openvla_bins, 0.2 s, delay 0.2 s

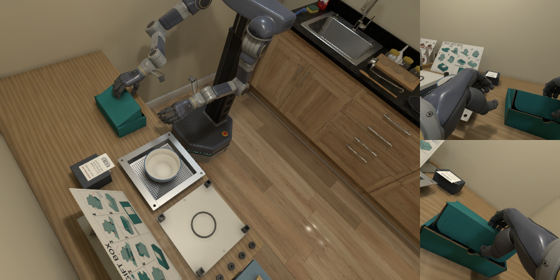R -409 -211 1159, -49 67 57, -61 20 -76, 53, tips 14 12 125, 20 80 125, 4 81 125, -12 81 122, -27 82 109. L -222 -125 1116, -94 24 26, 12 -49 87, 27, tips 15 -26 125, 21 -67 125, 4 -68 125, -13 -68 122, -27 -70 109. Base. Camera 1814, 21 -54 -82

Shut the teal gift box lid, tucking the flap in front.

132 126 132 140 142 121 111 128 129 128 128 127 128 128 127 128 128 128 128 128 128 128 128 128 128 128 128 128 71 128 128 128 128 128 128 128 128 128 128 128 128 128 128 128 128 128 128
